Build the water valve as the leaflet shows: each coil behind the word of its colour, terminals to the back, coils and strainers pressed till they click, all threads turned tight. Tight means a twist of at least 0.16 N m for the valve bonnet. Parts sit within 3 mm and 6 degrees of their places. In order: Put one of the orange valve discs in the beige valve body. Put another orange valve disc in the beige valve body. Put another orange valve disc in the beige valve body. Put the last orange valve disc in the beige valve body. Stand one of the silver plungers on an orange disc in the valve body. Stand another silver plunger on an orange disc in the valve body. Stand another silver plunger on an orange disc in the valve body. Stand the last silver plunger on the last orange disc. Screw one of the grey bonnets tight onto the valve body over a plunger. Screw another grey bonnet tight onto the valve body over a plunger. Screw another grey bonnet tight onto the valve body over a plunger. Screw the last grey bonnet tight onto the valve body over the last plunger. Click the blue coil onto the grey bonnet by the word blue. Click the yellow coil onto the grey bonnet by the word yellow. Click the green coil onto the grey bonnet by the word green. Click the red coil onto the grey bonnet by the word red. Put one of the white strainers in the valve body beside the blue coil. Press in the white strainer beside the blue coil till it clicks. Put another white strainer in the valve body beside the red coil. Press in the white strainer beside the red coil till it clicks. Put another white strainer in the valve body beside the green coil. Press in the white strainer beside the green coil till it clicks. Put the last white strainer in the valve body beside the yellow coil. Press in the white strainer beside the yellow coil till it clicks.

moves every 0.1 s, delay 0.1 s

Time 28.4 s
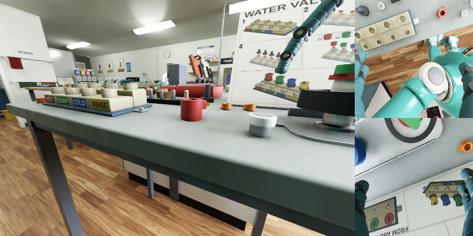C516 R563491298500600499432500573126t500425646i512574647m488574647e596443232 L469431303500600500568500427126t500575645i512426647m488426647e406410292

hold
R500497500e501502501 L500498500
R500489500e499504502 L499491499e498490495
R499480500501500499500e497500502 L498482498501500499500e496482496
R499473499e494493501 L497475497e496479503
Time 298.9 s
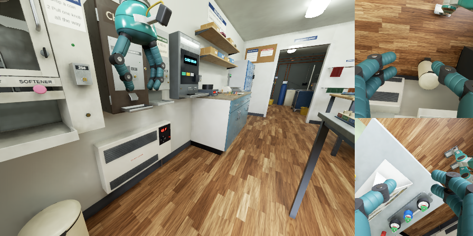C516 R636465170500600500401500483049t500466646i512532646m488532647e585440127 L479499323500600500441500419049t500534646i512467647m488468646e404447323

B498491507
B498488509
B498485511
B497483513
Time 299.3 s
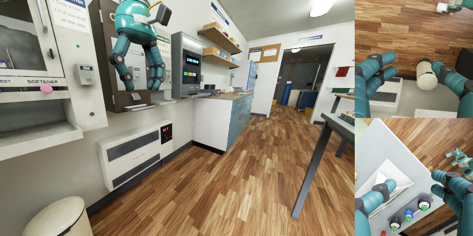C516 R636465170500600500401500483049t500466646i512532646m488532647e585440127 L479499323500600500441500419049t500534646i512467647m488468646e404447324

B497481515
B497478517
B496476519
B496473521
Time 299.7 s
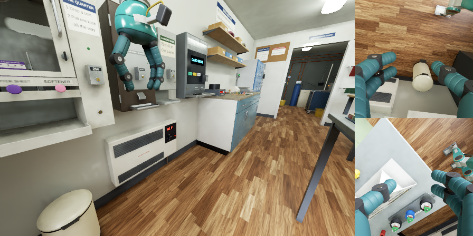C516 R636465170500600500401500483049t500466646i512532646m488532647e584440127 L479499323500600500441500419049t500534646i512467647m488468646e404447324

B496471523
B496469524
B495468526
B495467527
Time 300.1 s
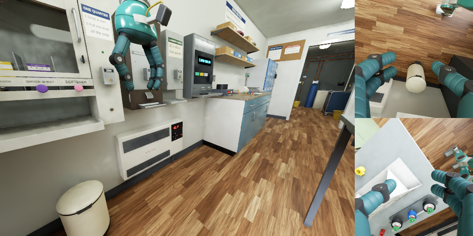C516 R636465170500600500401500483049t500466646i512532646m488532647e584440127 L479499323500600500441500419049t500534646i512467647m488468646e404447325

B495464528
B495463528
B495462529
B495461531
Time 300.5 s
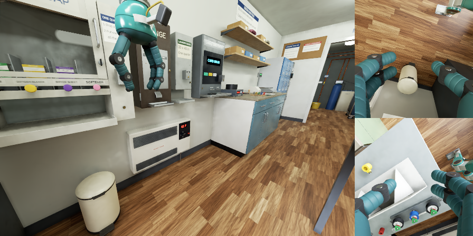C516 R636465170500600500401500483049t500466646i512532646m488532647e585440127 L479499323500600500441500419049t500534646i512467647m488468646e404447322

B495461531
B495461531
B495461531
B494460532
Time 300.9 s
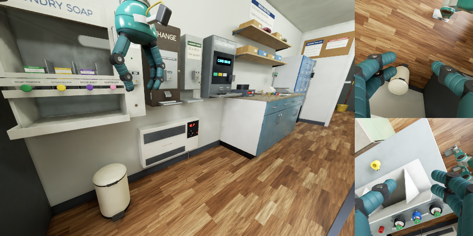C516 R636465170500600500401500483049t500466646i512532646m488532647e585440127 L479499323500600500441500419049t500534646i512467647m488468646e404447323

B494460531
B495461530
B495461530
B495462529
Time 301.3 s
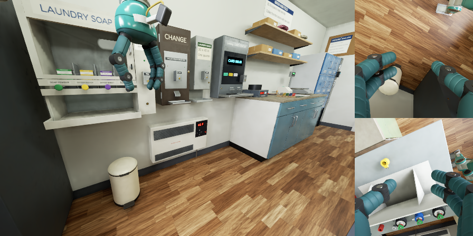C516 R636465170500600500401500483049t500466646i512532646m488532647e583440128 L479499323500600500441500419049t500534646i512467647m488468646e404447325

B495464529
B495465528
B495466527
B495468525
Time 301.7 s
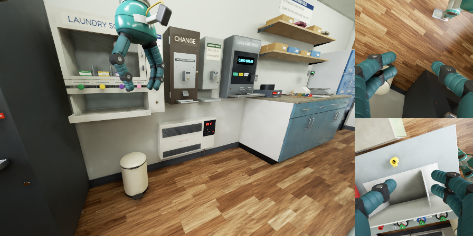C516 R636465170500600500401500483049t500466646i512532646m488532647e584440128 L479499323500600500441500419049t500534646i512467647m488468646e404447325

B496470524
B496472522
B496474520
B497476519
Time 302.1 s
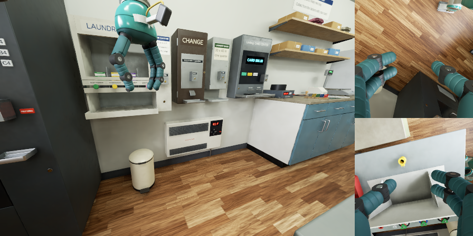C516 R636465170500600500401500483049t500466646i512532646m488532647e585440127 L479499323500600500441500419049t500534646i512467647m488468646e404447323

B497478517
B497481515
B497484513
B498486511
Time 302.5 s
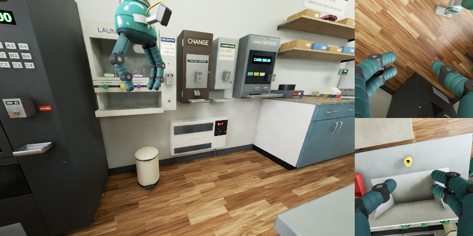C516 R636465170500600500401500483049t500466646i512532646m488532647e584440127 L479499323500600500441500419049t500534646i512467647m488468646e404447324

B498489509
B499492506
B499495504
hold
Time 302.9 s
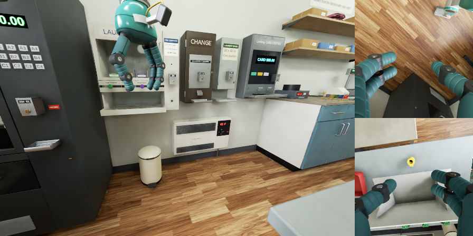C516 R636465170500600500401500483049t500466646i512532646m488532647e585440127 L479499323500600500441500419049t500534646i512467647m488468646e404447323

hold
hold
hold
hold
